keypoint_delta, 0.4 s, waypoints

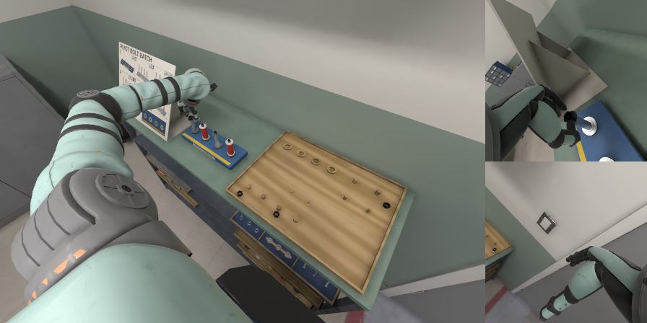R 506 74 -24, 0 100 0, 64 0 76, 81, tips 13 -10 103, 18 89 104, 3 90 105. L -237 490 630, 1 100 1, 87 -1 -49, 13, tips 14 -22 90, 14 -57 91, 5 -36 62. Base. Head 40 47. Camera 581, -4 77 63, 100 6 0

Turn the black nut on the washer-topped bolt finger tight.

R500500499 L502500499495501504500501493t500500500i500501500m500500500 B500500500
